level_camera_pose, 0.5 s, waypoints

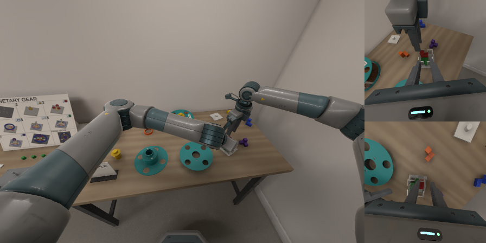R 282 508 487, -2 100 5, 82 -1 57, 36. L 223 478 394, 49 71 50, 71 0 -70, 30. Base. Head 0 41. Camera 610, 0 66 75, 100 0 0
R571627372498600505582499557036 L556619348549571550571500430030 B500500500 E500500

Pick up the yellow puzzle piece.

R594626419475578557591498542036 E499500
